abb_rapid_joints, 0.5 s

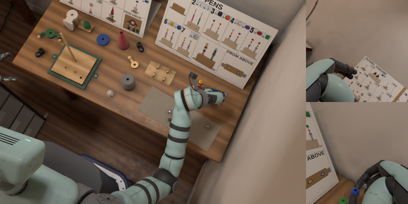R joints 36 25 -1 94 23 -108 130, 614 -371 146, 57 10 -82, 17 -99 0, 4, tips 15 26 90, 16 48 92, 5 37 55. L joints -35 32 13 137 53 -3 72, 350 329 210, 72 -69 -1, -69 -72 -9, 81, tips 13 10 103, 18 -89 104, 3 -89 105. Torso joints 247. Base. Camera 141 -353 1368, 26 13 -96, 44 -90 -1
T_ROB_R: MoveAbsJ [36.1,24.9,-0.6,94.0,23.2,-107.5,129.8], vmax, fine, tool0;
T_ROB_R: g_MoveTo 4.0;
T_ROB_R: Set_thumb [15.0,26.1,90.4];
T_ROB_R: Set_index [15.8,48.3,91.6];
T_ROB_R: Set_middle [5.3,37.0,55.0];
T_ROB_L: MoveAbsJ [-34.8,32.3,13.2,136.9,52.9,-3.3,71.6], vmax, fine, tool0;
T_ROB_L: g_MoveTo 80.6;
T_ROB_L: Set_thumb [12.7,10.3,103.3];
T_ROB_L: Set_index [17.8,-89.0,104.3];
T_ROB_L: Set_middle [3.4,-89.5,105.3];
Set_torso [247.2];
Set_base [0.0,0.0,0.0];

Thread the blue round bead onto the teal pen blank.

T_ROB_R: MoveAbsJ [38.1,24.9,-1.6,90.5,22.1,-105.5,129.8], vmax, fine, tool0;
T_ROB_R: g_MoveTo 0.0;
T_ROB_R: Set_thumb [15.4,29.8,89.1];
T_ROB_R: Set_index [16.3,44.8,90.1];
T_ROB_R: Set_middle [5.3,37.0,55.4];
Set_base [0.0,0.1,0.0];
